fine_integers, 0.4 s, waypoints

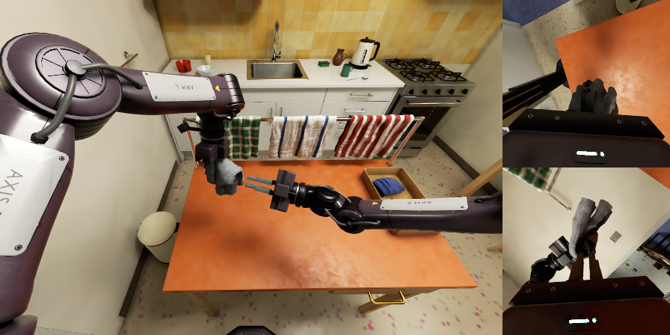R 506 0 1161, 32 95 0, -72 24 -66, 10. L 541 120 1146, -29 10 -95, 90 -30 -31, 14. Base. Head 0 46. Camera 138 -2 1605, 69 0 -72, 0 -100 0
50585,36,116142,-13185,8805,4191,1007,54122,11965,114552,-23302,-16868,2674,1399,0,0,0,-1,8004

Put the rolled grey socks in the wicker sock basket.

49778,-2452,116137,-12401,10091,5704,1007,54119,11939,114577,-23305,-16870,2676,1060,-4,-1,2,-3,8003
